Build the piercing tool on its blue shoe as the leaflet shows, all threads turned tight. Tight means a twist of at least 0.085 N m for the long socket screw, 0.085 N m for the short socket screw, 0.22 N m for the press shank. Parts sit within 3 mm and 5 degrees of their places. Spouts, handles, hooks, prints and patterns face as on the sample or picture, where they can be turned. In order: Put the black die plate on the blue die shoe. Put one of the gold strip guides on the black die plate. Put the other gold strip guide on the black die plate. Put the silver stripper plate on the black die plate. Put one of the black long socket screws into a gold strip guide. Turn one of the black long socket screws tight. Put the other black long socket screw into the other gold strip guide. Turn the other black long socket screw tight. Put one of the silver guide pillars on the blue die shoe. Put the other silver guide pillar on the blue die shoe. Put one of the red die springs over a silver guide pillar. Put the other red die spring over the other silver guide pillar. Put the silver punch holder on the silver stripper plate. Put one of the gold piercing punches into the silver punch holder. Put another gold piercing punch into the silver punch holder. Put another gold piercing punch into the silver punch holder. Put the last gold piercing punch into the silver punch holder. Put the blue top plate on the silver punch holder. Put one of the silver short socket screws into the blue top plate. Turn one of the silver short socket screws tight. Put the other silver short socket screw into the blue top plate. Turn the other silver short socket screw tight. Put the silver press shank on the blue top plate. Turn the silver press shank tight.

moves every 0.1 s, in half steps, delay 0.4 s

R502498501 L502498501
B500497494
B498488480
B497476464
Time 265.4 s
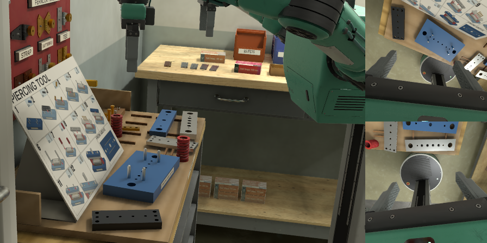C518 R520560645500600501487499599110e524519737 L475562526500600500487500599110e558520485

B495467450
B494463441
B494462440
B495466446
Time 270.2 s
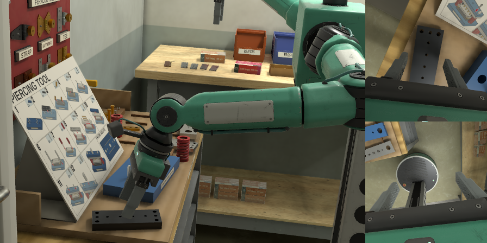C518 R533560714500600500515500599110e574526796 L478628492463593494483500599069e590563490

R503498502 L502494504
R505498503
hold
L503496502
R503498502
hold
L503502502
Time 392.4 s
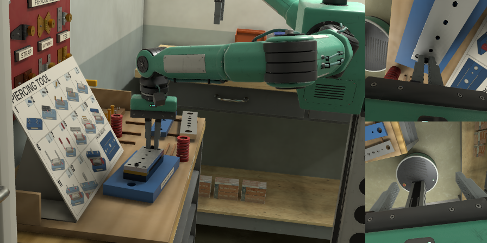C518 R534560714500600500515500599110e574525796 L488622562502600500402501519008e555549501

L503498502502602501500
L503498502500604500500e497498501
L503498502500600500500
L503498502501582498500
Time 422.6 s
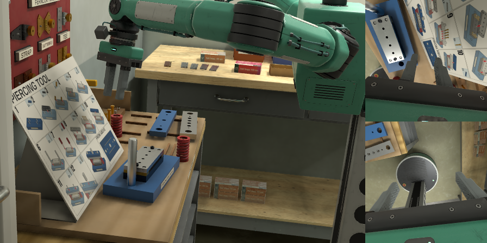C518 R534560714500600500515500599110e574525796 L460591572486598483424501565032e534532519

L449494586492520512500
L439502575492520512500
L435508564492522512500
L431516545494522513500
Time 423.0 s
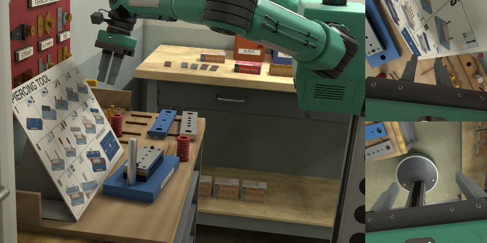C518 R534560715500600500515500599110e574525796 L451588593477595478433501574032e522527535

L427526525495522511500
L431534509495520511500
L441538498495520511500
L464534492497516508500
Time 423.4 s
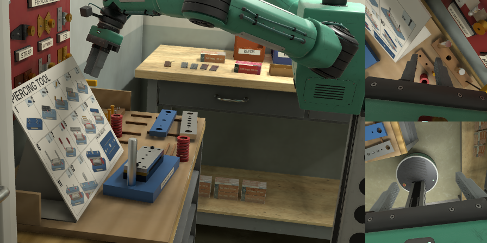C518 R534560715500600500515500599110e574525796 L437589609466591477446501584032e513528550

L486524493498508506500e497510501
L499512494499504504500
hold
hold
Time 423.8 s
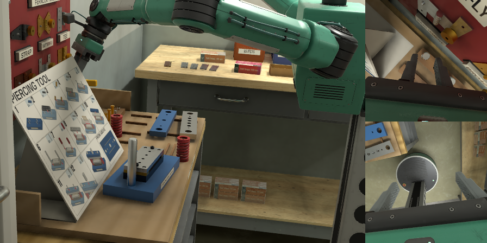C518 R534560715500600500515500599110e574525796 L423597611456588479459501591032e509533554

L501498498
hold
hold
hold
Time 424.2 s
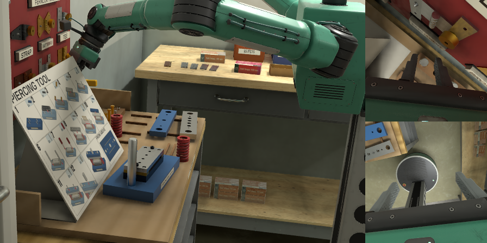C518 R534560715500600500515500599110e574525796 L422599611454587480462500592032e510533554

L502496497
hold
L501498498
hold
hold
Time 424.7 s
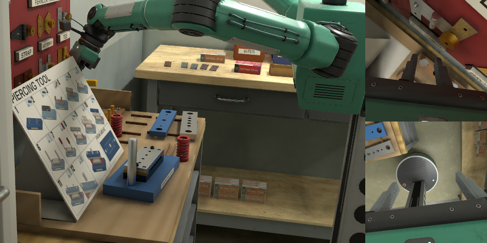C518 R534560715500600500515500599110e574525796 L422599610454587480462500592032e510533554

L503510499
L503524499
L501540498
L501550498
L503542499
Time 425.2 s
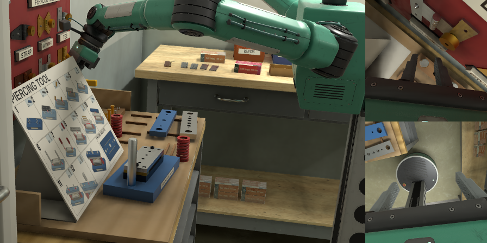C518 R534560715500600500515500599110e574525796 L421600610454587480462500592032e509534554

L503524499
hold
hold
L503498499503498499468
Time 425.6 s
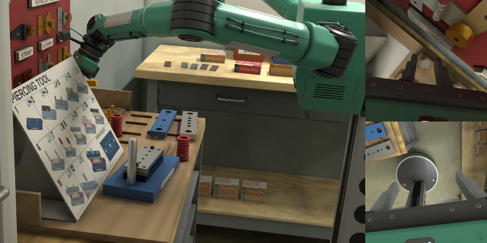C518 R534560715500600500515500599110e574525796 L422609610454587480461501592032e508538554

hold
L501498498500500500500
hold
hold
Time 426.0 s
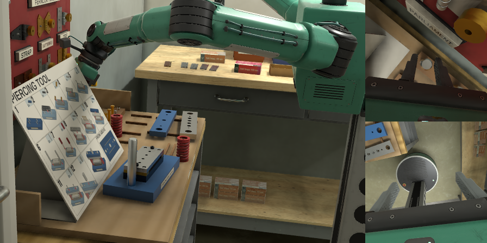C518 R534560715500600500515500599110e574525796 L422611610454587481461500592030e508539554

hold
L501488498
L501476498
L503454499
L507440500
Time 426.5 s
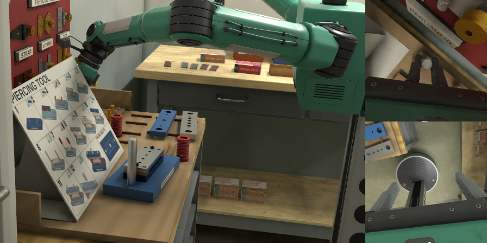C518 R534560715500600500515500599110e574525796 L422611610454587481461500592019e508539554

L527444499499494502500
L552456499500486500500
L577466497500482500500e518470481
L595470492500480500500e521472473
